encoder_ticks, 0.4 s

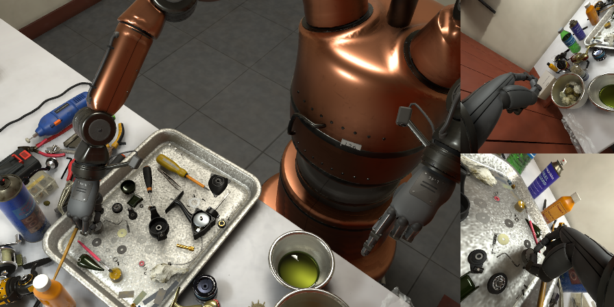R joints 34 83 31 51 -29 17 -44, 671 -257 22, 8 3 -100, 91 41 9, 1, tips 14 28 90, 15 46 92, 5 37 56, -9 35 50. L joints 25 16 16 137 -156 23 133, 444 231 262, 14 0 -99, -99 0 -14, 0, tips 28 -65 79, 24 -92 102, 4 -34 54, -9 -32 49. Torso joints 155. Camera 825 258 848, -46 -40 -79, -65 76 -1
2431,2988,2397,2631,1723,2242,1544,1,14,28,90,15,46,92,5,37,56,-9,35,50,2336,2229,2227,3611,275,2313,3558,0,28,-65,79,24,-92,102,4,-34,54,-9,-32,49,155

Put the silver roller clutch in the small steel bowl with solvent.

2430,2983,2395,2635,1723,2242,1547,0,15,31,89,16,43,90,5,37,56,-9,35,50,2336,2229,2227,3612,274,2313,3558,0,28,-65,79,24,-92,102,4,-34,54,-9,-32,49,155
